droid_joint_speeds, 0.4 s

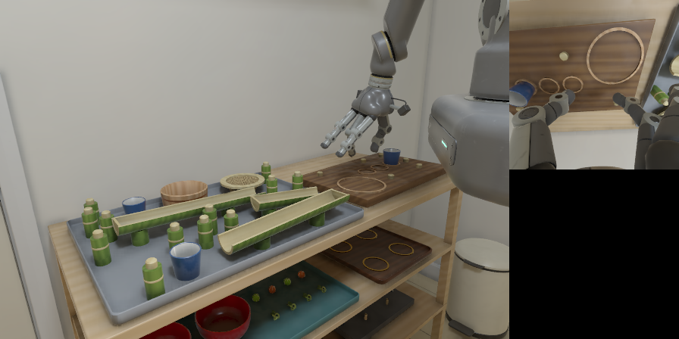R joints 80 35 12 114 -5 26 -129, 271 -497 122, 17 -11 -98, 64 76 3, 68, tips 0 -47 176, 30 124 157, 0 45 178, -30 125 157. Torso joints 844. Base. Camera 240 514 355, 33 -90 -29, -94 -33 -4

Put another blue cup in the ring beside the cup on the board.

[-0.46, -0.25, -0.09, 0.50, 0.13, -0.38, 0.58, 0.55, 0.000, 0.000, 0.000, 0.000, 0.000, 0.000, 0.000, 0.000, 0.000, 0.000, 0.000, 0.000, 0.000, 0.000, 0.000, 0.000]
